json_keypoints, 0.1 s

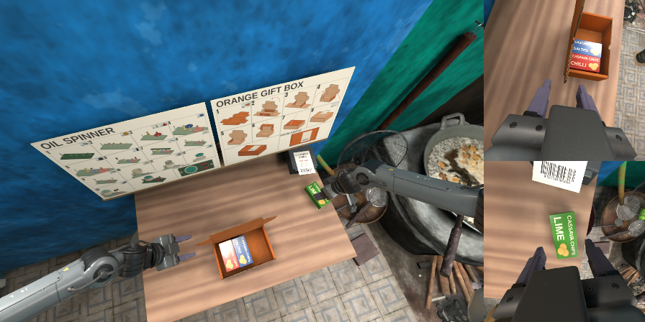R 393 -410 951, 13 6 -99, 35 -94 -1, 74. L 290 164 1027, 8 -59 -80, -99 -12 -1, 49. Base. Head -12 66. Camera 218 -12 1844, 40 -8 -91, -21 -98 0
{"right": {"points": [377.9, -416.6, 1069.7, 376.8, -365.7, 951.3, 410.0, -453.7, 950.5]}, "left": {"points": [280.2, 235.6, 1123.3, 255.4, 160.2, 1026.9, 323.6, 168.4, 1027.4]}, "base": [0.0, 0.0, 0.000], "head": [-0.210, 1.151]}

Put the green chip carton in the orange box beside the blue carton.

{"right": {"points": [377.6, -416.2, 1069.7, 376.1, -364.1, 951.2, 410.2, -455.0, 950.6]}, "left": {"points": [280.4, 235.3, 1123.4, 255.6, 160.0, 1027.1, 323.9, 168.1, 1027.6]}, "base": [0.1, 0.0, 0.000]}
